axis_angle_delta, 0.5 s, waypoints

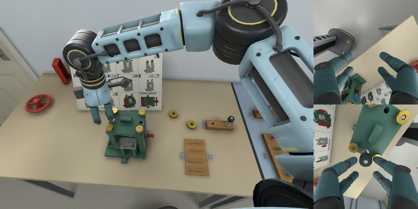R 449 66 1079, -1 9 -100, -99 -10 0, 33, tips 18 -25 131, 19 25 131, -19 24 131, -19 -24 131. L 335 399 1128, -1 -1 -100, 87 50 -1, 56, tips 19 36 131, 19 -36 131, -19 -36 131, -19 36 131. Base. Camera 126 -18 1486, 60 -17 -78, -28 -96 0

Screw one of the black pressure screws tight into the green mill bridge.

right position: -1.6 -1.4 0.0; rotation: 0.00 0.00 1.00 72.4; gripper: 3.4; thumb: 0.0 0.0 0.0; index: 0.0 0.0 0.0; middle: 0.0 -0.1 0.0; ring: 0.0 0.1 0.0
left position: 0.0 -0.1 0.0; rotation: 0.35 -0.33 -0.88 0.4; gripper: 5.6; thumb: 0.0 0.0 0.0; index: 0.0 0.0 0.0; middle: 0.0 0.0 0.0; ring: 0.0 0.1 0.0
base: 0.1 0.0 0.0
